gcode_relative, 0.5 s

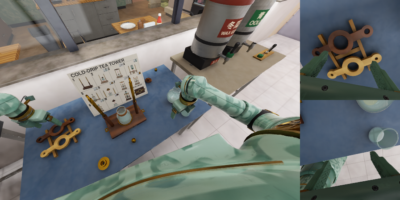R 321 -258 154, 1 -1 -100, 22 -97 1, 88. L 496 427 118, -1 0 -100, -22 -97 0, 95. Base. Camera 136 -23 637, 53 -18 -83, -33 -95 0

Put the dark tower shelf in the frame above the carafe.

T2 G91 G1 X10.8 Y29.4 Z-20.4 A-0.2 B0.1 C-1.8 S95.0
